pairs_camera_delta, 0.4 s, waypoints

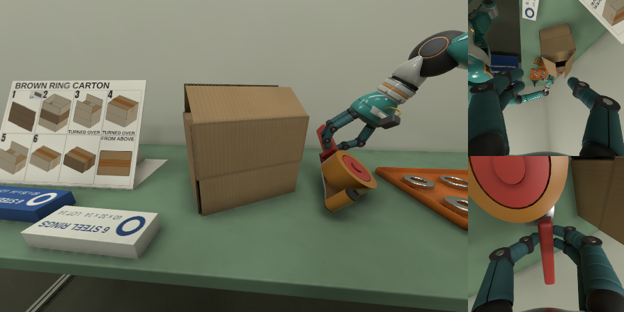R 274 -31 435, -42 66 62, -88 -45 -12, 15, tips 0 -16 144, 12 16 146, -12 16 146. L -285 -235 135, 65 61 45, -14 -49 86, 70, tips 0 44 145, 12 -43 147, -12 -43 146. Base. Head -8 22. Camera 233, 0 -93 -37

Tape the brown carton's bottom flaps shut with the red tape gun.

R: position x=+31 y=-42 z=+36 rotation rx=+13.8 ry=-0.6 rz=+11.4 grip=-15 thumb thumb_x=+0 thumb_y=+31 thumb_z=-18 index index_x=+0 index_y=-25 index_z=-12 middle middle_x=+0 middle_y=-25 middle_z=-12 | L: position x=+0 y=+0 z=+0 grip=+1 thumb thumb_x=+0 thumb_y=+0 thumb_z=+0 index index_x=+0 index_y=+0 index_z=+0 middle middle_x=+0 middle_y=+0 middle_z=+0
